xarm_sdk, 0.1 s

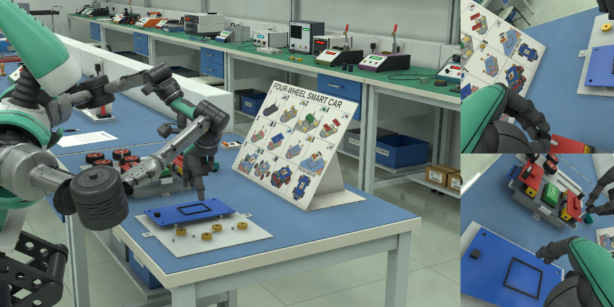R 504 -138 86, 1 -1 -100, -14 99 -1, 96, tips 15 -11 123, 24 104 125, 7 105 126, -10 40 66, -21 40 59. L 531 114 121, 1 -6 -100, -86 50 -4, 4, tips 15 -37 124, 24 -57 126, 6 -55 125, -10 -43 56, -22 -42 51. Base. Camera 335 -1601 583, 17 95 -27, 98 -18 -1
right.set_servo_cartesian([504.4, -138.4, 86.3, -179.6, 0.2, -172.0])
right.set_gripper_position(850)
right.move_thumb(15.2, -10.5, 123.3)
right.move_index(23.8, 104.2, 124.8)
right.move_middle(6.7, 104.6, 125.7)
right.move_ring(-10.0, 40.4, 65.9)
right.move_little(-21.2, 39.5, 59.4)
left.set_servo_cartesian([531.1, 114.1, 120.9, -178.0, -2.6, -120.3])
left.set_gripper_position(37)
left.move_thumb(15.1, -36.9, 124.5)
left.move_index(23.7, -56.7, 126.1)
left.move_middle(6.0, -55.5, 125.0)
left.move_ring(-9.7, -43.2, 55.7)
left.move_little(-22.0, -41.6, 50.8)
base.move(0.0, 0.0, 0.0)

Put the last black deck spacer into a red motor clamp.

right.set_servo_cartesian([489.6, -105.4, 66.6, -179.9, 0.0, -164.1])
right.move_thumb(15.3, -12.2, 123.5)
right.move_index(23.7, 105.7, 124.6)
right.move_middle(6.6, 106.4, 125.6)
right.move_ring(-9.9, 40.2, 65.1)
right.move_little(-20.8, 39.5, 59.5)
left.set_servo_cartesian([531.7, 114.2, 118.3, -178.0, -2.6, -120.2])
left.set_gripper_position(0)
left.move_thumb(16.1, -50.6, 119.5)
left.move_index(21.8, -47.7, 123.0)
left.move_middle(5.6, -49.7, 122.1)
left.move_ring(-9.8, -43.4, 55.6)
left.move_little(-21.6, -41.6, 50.7)
